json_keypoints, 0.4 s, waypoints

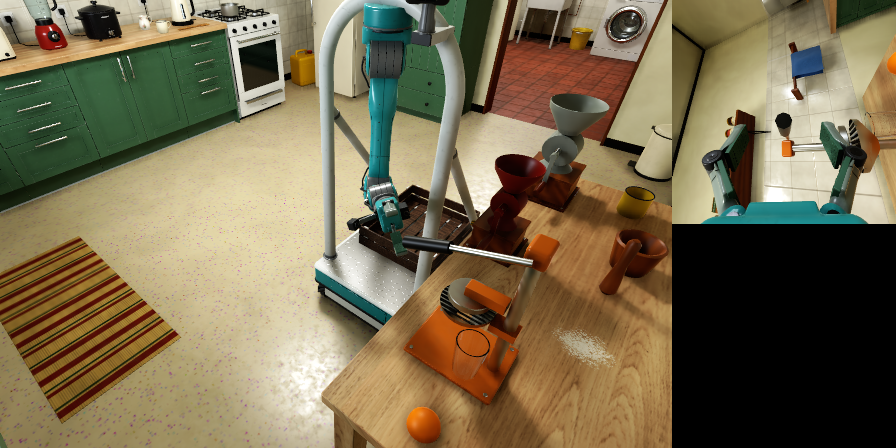R 829 417 1077, 71 65 25, 0 36 -93, 86. Camera 1416 751 1623, -59 -52 -62, -65 76 -1
{"arm": {"points": [743.6, 338.4, 1046.7, 829.3, 397.6, 1126.5, 829.3, 435.9, 1027.3]}}

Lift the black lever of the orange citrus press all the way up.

{"arm": {"points": [767.9, 406.1, 1074.3, 854.7, 469.5, 1139.5, 855.1, 496.5, 1069.7]}}
